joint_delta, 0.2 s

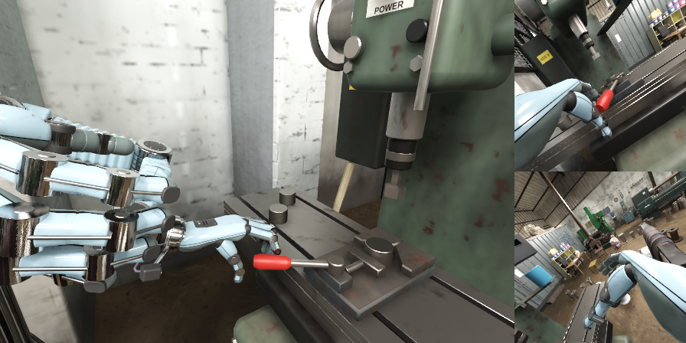R joints 96 62 -77 126 -154 82 -6, 598 -53 336, 62 73 -29, 75 -66 -5, 108, tips 16 23 126, 25 155 127, 7 155 127, -11 156 122, -28 156 103. L joints 57 45 -65 103 3 -100 105, 616 206 48, 31 11 -95, -72 -62 -31, 59, tips 16 -52 128, 25 -127 127, 6 -127 127, -11 -127 122, -28 -130 106. Torso joints 469. Camera 742 -208 397, -26 91 -33, 96 27 -1

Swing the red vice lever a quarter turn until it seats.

L516454494477492498488498t500500500i500505500m500500500r500500500l500500500
